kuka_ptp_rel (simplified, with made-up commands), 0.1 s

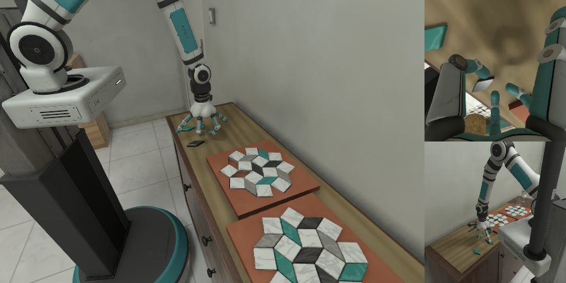R joints -20 42 120 -1 17 94, 461 145 854, 1 -1 -100, 29 -96 1, 40, tips 0 -29 133, 113 -37 129, 17 23 133, -16 22 132, -112 -36 129. Torso joints 779. Base. Camera 486 -600 1315, 0 82 -57, 100 -4 -6

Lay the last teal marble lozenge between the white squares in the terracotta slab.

PTP_REL {A1 -3.24, A2 -0.23, A3 1.13, A4 -0.02, A5 -0.89, A6 3.26}
